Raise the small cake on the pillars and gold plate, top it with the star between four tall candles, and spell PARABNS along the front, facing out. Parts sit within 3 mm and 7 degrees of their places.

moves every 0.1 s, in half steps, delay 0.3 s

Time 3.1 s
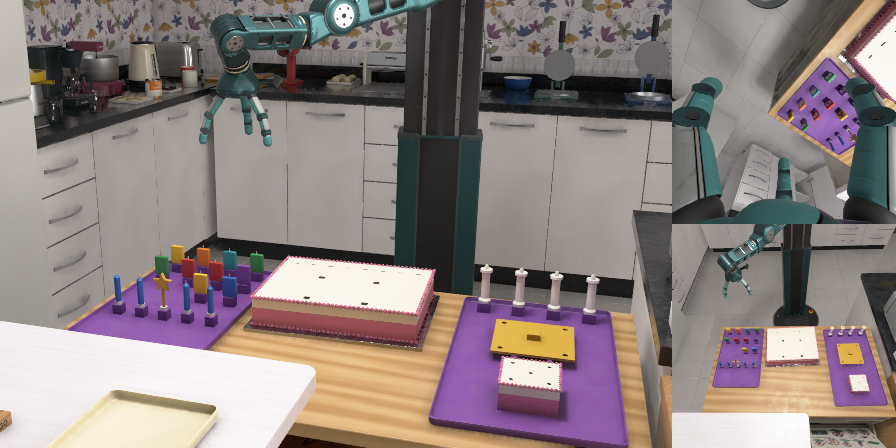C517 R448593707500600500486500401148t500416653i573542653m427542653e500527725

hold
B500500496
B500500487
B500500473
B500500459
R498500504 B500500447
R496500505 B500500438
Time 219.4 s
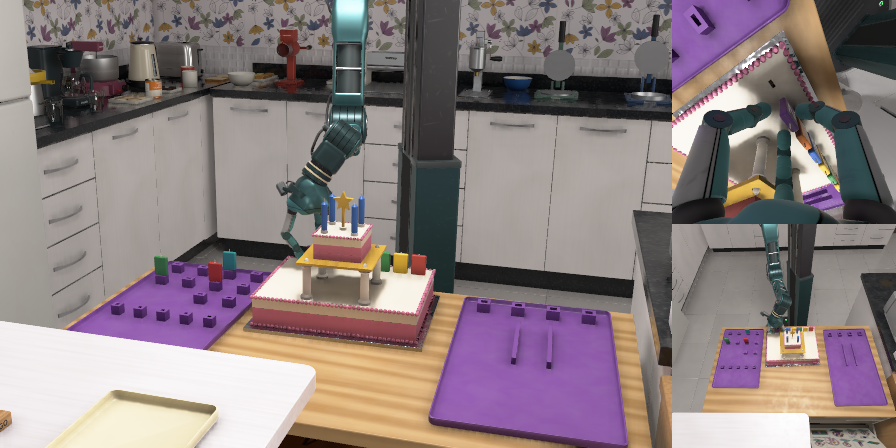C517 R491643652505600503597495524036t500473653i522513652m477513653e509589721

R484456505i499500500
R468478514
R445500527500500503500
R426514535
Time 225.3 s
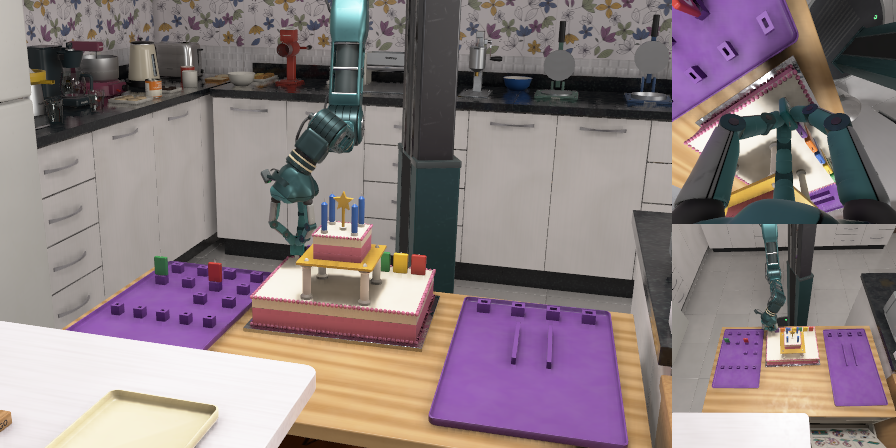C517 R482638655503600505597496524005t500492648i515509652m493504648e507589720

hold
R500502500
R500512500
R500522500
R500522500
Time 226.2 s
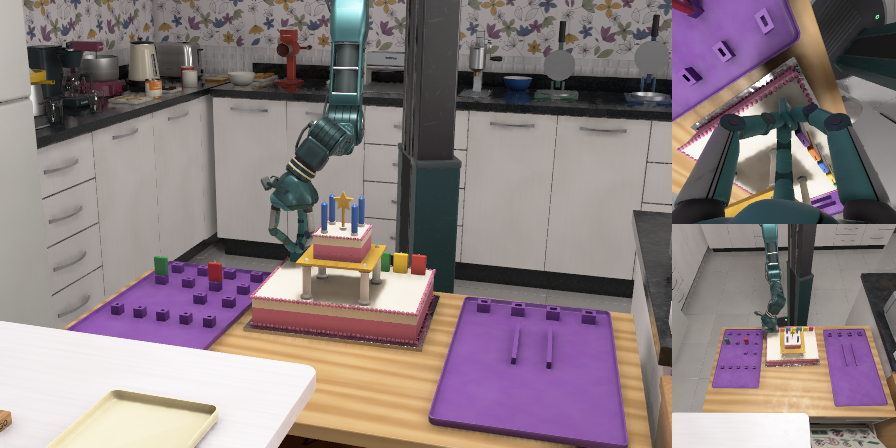C517 R482642655503600506597496524005t500492648i515509652m493504648e507589721

Rt500502498i482490489m508495494
Rt500490502i497498497m494504501
Rt500481504i508504500m484509504
Rt500481505i509505501m482511505
Rt500487503i510506502m485509504
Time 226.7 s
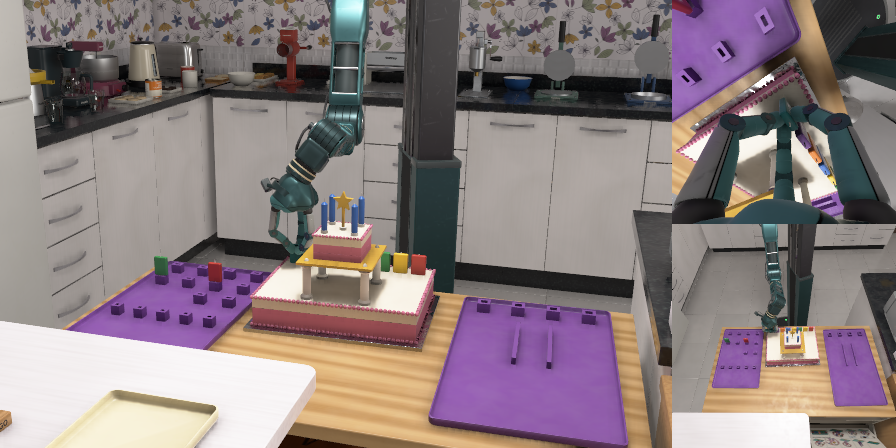C517 R482643655502600505597496524005t500492648i515509652m494504648e507589721

Rt500496501i505503501m494504501
Ri501501500m499501500
R500494500t500501500
R500472500
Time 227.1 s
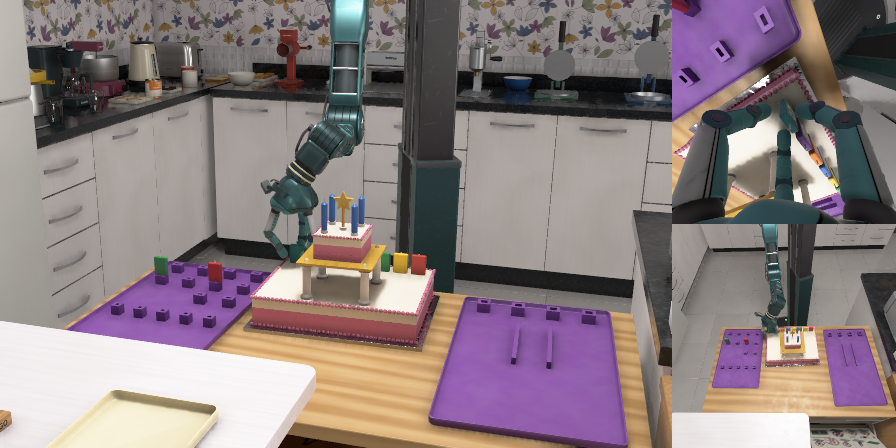C517 R482644655503600506597496524037t500472652i523513652m477513652e507589721

R501446502
R503432510497500500500
R508428524494500502500
R514426545490500503500
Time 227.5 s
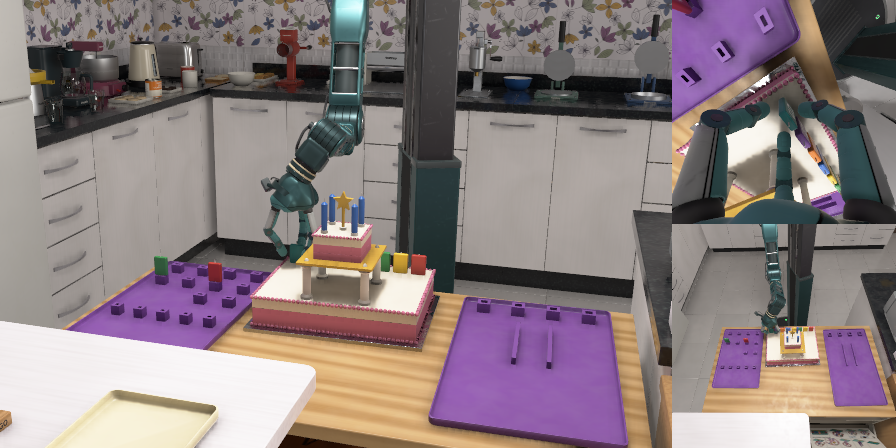C517 R482641655503600505597496524040t500472653i524514653m475514652e507589721

R520426558488500504500
R523432568486500505500
R524440570486500505500
R519452561490500503500
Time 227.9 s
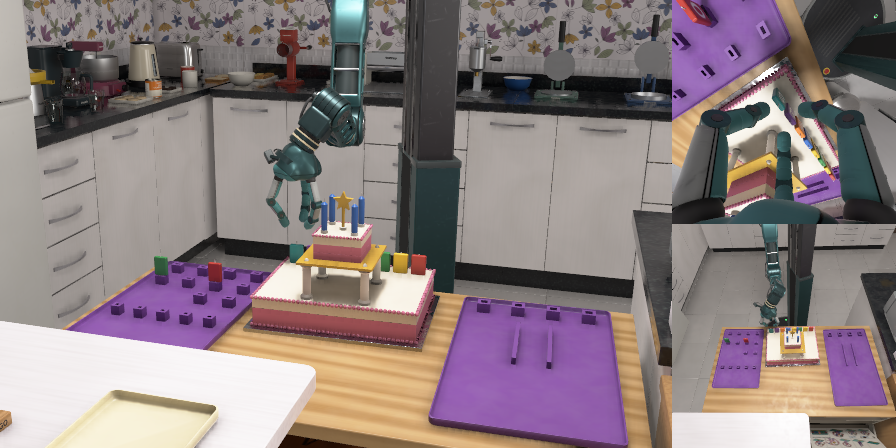C517 R484624661501600499597499524039t500472653i524514652m476514652e509591728

R515464549494500502500
R510476533
R507486519500500500500
R503494508
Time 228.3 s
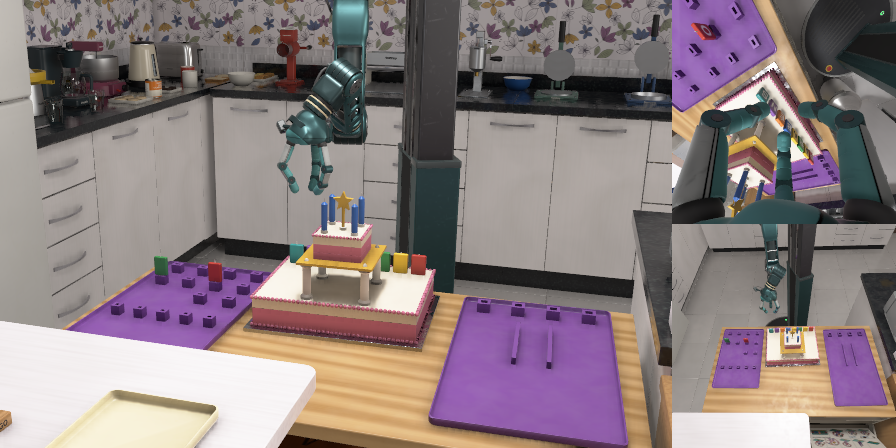C517 R488611675498599490597505524039t500472653i524514652m476514652e510592740

hold
hold
hold
hold
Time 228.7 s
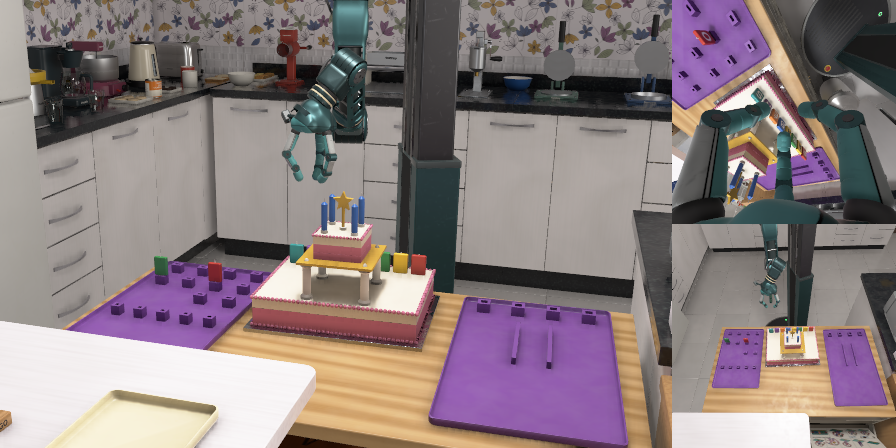C517 R490609679497599489597506524039t500472653i524514652m476514652e510592742

hold
hold
hold
hold
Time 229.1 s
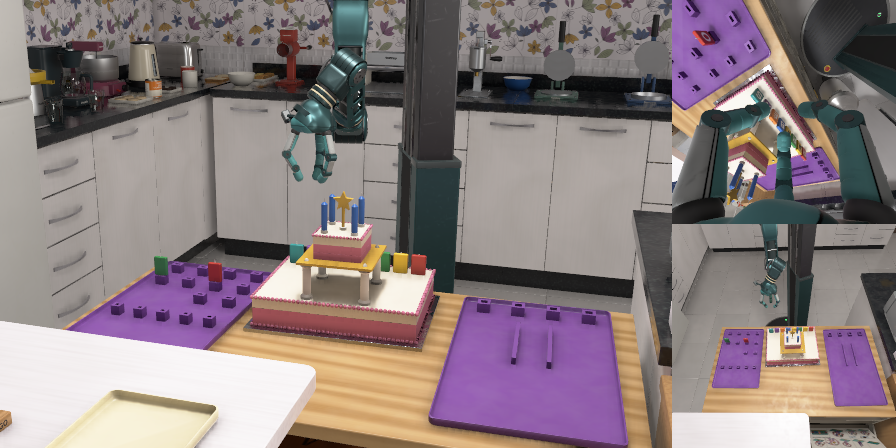C517 R490609679497599489597505524039t500472653i524514652m476514652e510592742

hold
hold
hold
hold
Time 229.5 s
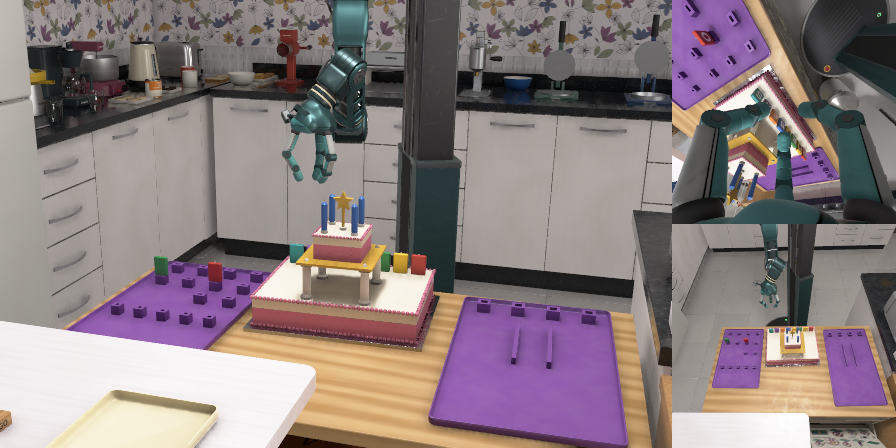C517 R490609679497599489597505524039t500472653i524514652m476514652e510592742

done
